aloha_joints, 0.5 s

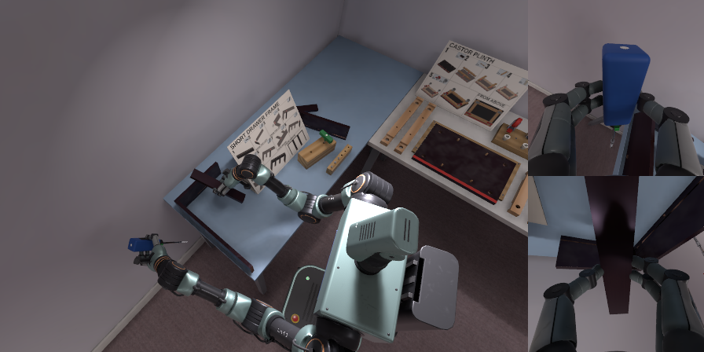R joints 25 0 107 9 -94 -91, 633 -200 163, 61 16 -78, -11 99 11, 35, tips 0 -25 145, 12 27 146, -12 27 147. L joints 35 -5 84 12 -61 107, 766 140 206, 83 -27 -49, 1 -87 49, 35, tips 0 29 146, 12 -23 144, -12 -23 144. Torso joints 736. Base. Camera 205 235 1253, 22 -44 -87, -93 -37 -4
[0.618, -0.090, 1.472, 0.216, -1.070, 1.871, 0.28, 0.000, 0.029, 0.146, 0.012, -0.023, 0.144, -0.012, -0.023, 0.144, 0.438, -0.005, 1.870, 0.152, -1.641, -1.584, 0.28, 0.000, -0.025, 0.145, 0.012, 0.027, 0.146, -0.012, 0.027, 0.147, 0.736, 0.000, 0.000, 0.000]

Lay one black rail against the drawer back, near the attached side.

[0.617, -0.090, 1.477, 0.217, -1.073, 1.872, 0.16, 0.000, -0.012, 0.127, 0.012, 0.009, 0.128, -0.012, 0.010, 0.128, 0.587, -0.028, 1.510, 0.146, -1.767, -2.237, 0.16, 0.000, 0.013, 0.124, 0.012, -0.006, 0.132, -0.012, -0.008, 0.132, 0.736, 0.000, 0.000, 0.000]
